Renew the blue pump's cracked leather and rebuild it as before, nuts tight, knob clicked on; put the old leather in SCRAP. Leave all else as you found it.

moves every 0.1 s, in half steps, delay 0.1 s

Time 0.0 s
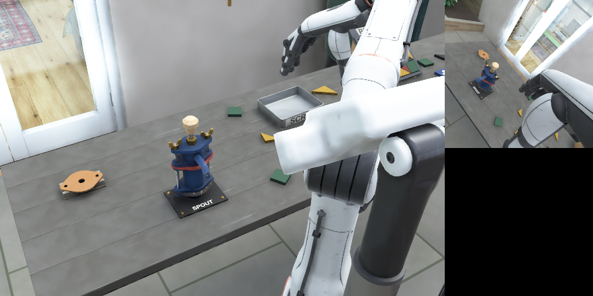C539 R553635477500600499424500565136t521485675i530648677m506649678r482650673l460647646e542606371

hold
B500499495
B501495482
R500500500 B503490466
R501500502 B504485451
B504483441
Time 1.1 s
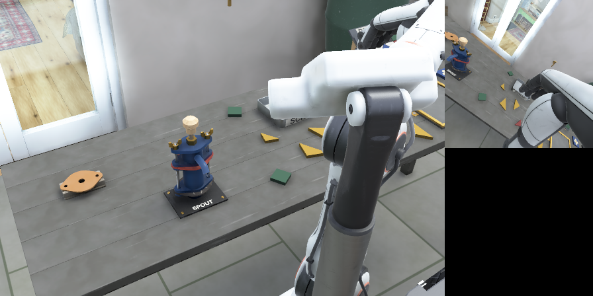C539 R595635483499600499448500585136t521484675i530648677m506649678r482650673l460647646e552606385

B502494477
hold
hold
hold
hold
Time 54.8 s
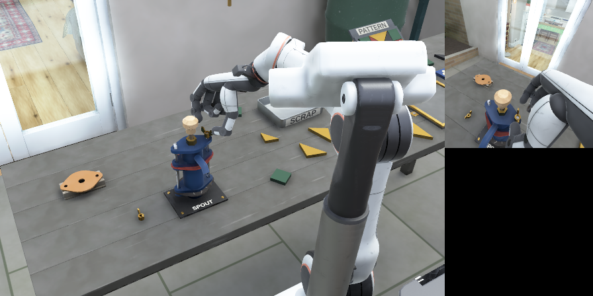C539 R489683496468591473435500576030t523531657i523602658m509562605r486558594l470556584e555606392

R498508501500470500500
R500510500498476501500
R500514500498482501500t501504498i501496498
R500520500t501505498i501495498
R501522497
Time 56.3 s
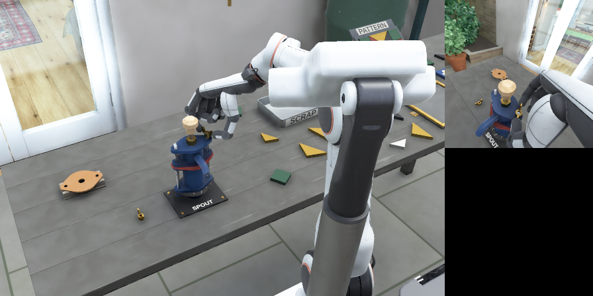C539 R489689496476591465418500558017t523538654i524592656m509562601r486557590l470556581e553607404

Rr500500496
Rm500500496r500500496l500501497
Rm500500496r499501496l500501497
R502494499
R502480499m500500496r500501496l500501497
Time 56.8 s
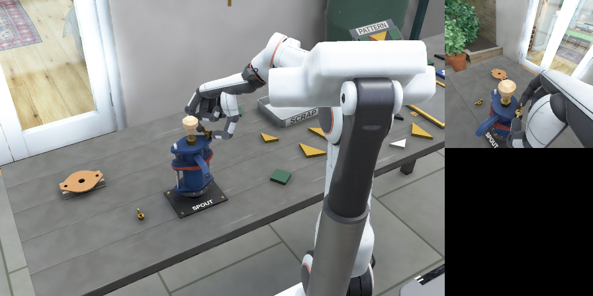C539 R489688496475591465418500558017t524539654i525592656m509562594r486557584l470557576e553607404

R508470497
R534468494501504497500m500501497r500501497l500501498
R562484493501508497500
R581514493499512498500m500502498r499502499l500501499
R578550492499512498500
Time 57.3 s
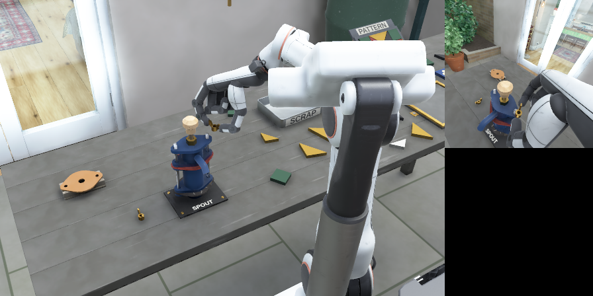C539 R496683495475591467420500560017t524539654i525592656m509563590r486558581l469559573e554607400

R550582496500510500500
R523602499499508498500r500502499
R508610502499508498500
R507610503502508499500
R507612503502508499500
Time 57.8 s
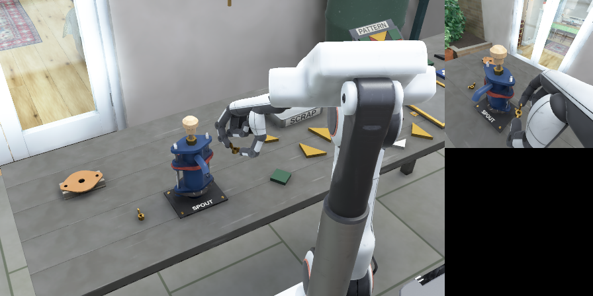C539 R508704495472591468426501568018t524539654i525592656m509564589r486561580l469559572e555607401

R506608501502508499500
R506598501502508499500
R506582501502506499500
R504558500
R502534499502502499500
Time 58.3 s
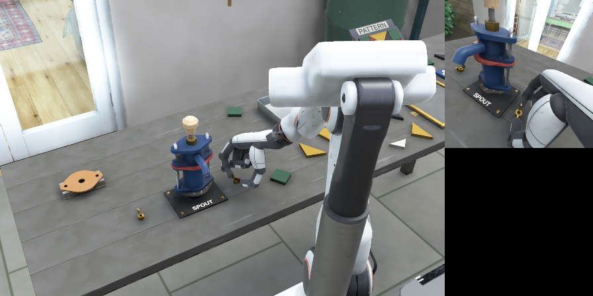C539 R509732496470591470431501572018t524539654i525592656m509564589r486561579l469559572e555610414

R502518499
R499512498
R500506500
hold
hold
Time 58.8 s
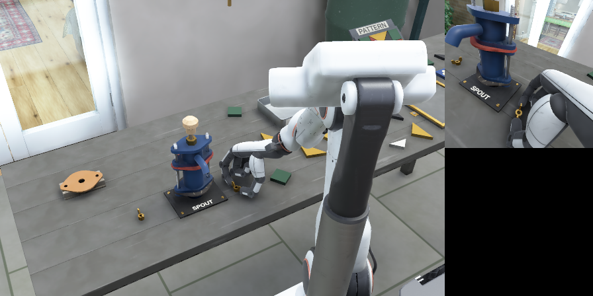C539 R509738496470591470431501573018t524539654i525592656m509564589r486561579l469559572e555611418

hold
Rt499503499i500497500
R501498497t500501500i500499500
Rt500499500i500501500
Rt500498500i500501499
R500498500t500498500i500502500
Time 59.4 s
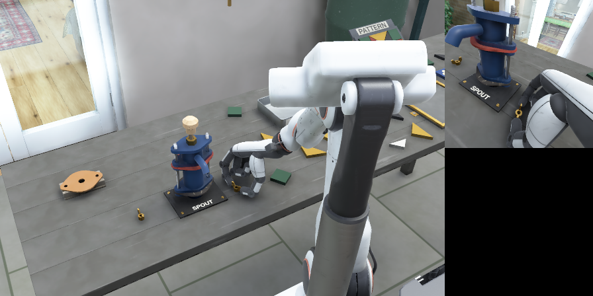C539 R509738495471591471431501573019t524538655i524592657m509564589r486561579l469559572e555611417

R500494500t500497500i500503500
R502478499t499494501i499507500m500499504r500499502l500499502
R504458502499502503500t499495502i499508502m500499508r500495505l500499505
R519450514490504511500m500499508r500497508l500498504
R532452524482506521500i499502501m500500509r500499505l501498507
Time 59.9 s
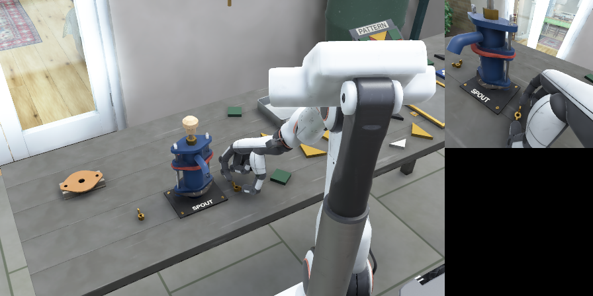C539 R509733496470591471432501573029t523532656i524600657m509563593r486559582l469558575e556610415

R538458530478508526500m500499507r500500503
R537462528478508526500m500499506r500500503l500501504
R530470521484506520500l501500502
R520480513488504515500m500500502r500500503l501500502
R509490506r500500503
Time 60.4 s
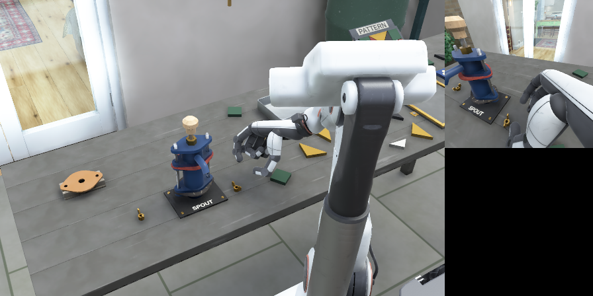C539 R517721503449576460437499578030t523531657i523602658m509562604r486557590l469557582e561613424

R503498501r500500503l500499502
Rr500500503
hold
Rl501500500
hold
R497498499
hold
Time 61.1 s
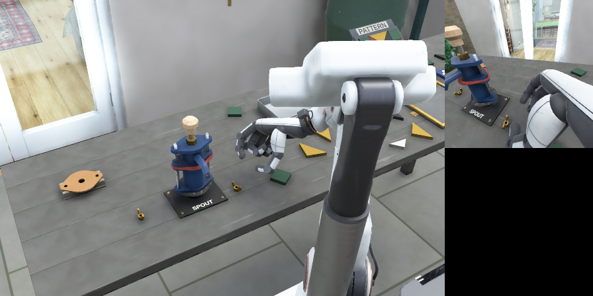C539 R518720503448574458437500578030t523531657i523602658m509562605r486557594l470556585e562614425

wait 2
Rt500499501i500502502m500500501
Rt501492510i500512512m499501516r500498507l500499502
Rt501476519i502529520m498514545r499501534l502495518
Rt500464517i505536515m497554565r496537569l499513553
Rt499466508i507529505m498582551r495577569l490558565
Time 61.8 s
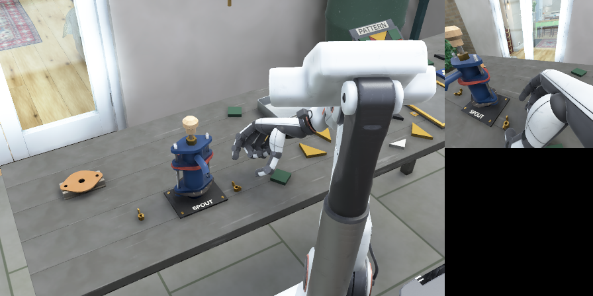C539 R518720503448575458437500578063t524513673i524626676m507568640r486555619l472551598e562614425

Rt498480500i503514499m499569523r497587537l488587540
Rt499491498i502506499m500534503r500555506l492573505
Rt499496499m500510499r501523497l499532492
Rl501512494
Ri501500500
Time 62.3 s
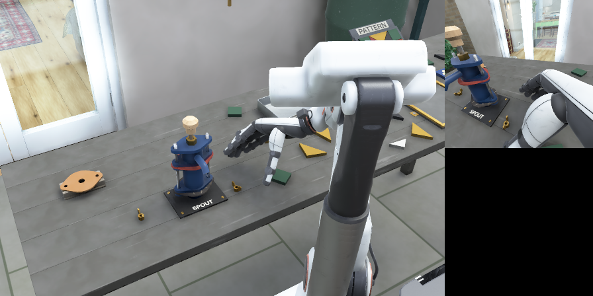C539 R518720503448575458437500578136t522484675i529649677m506648678r482649673l461642648e562614425

Rl499504498
R496496498498500504500t500510501i500495501m500494500r500494500l500498502
R486490497495502510500t500512501i500491500m500488500r500488500l500493504
R477482498490506518500t500512501i500490500m500487500r500488500l500492504
R469476496487506525500t500511500m500487500r500488500l500492504
